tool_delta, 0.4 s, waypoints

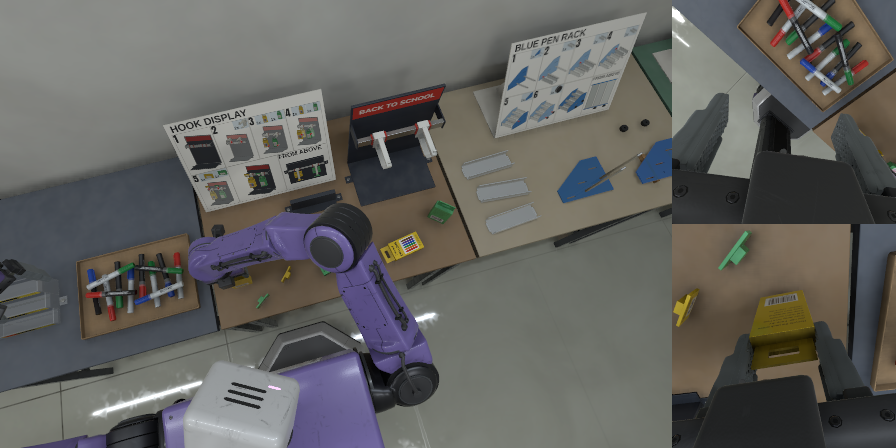R -270 981 166, 0 100 0, -95 0 -30, 52. L -619 739 85, 0 100 0, 63 0 77, 94. Base. Camera 1919, 0 95 30, 100 0 0

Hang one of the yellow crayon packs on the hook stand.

R487406456500500571490 L499500499500500500500 B500500500
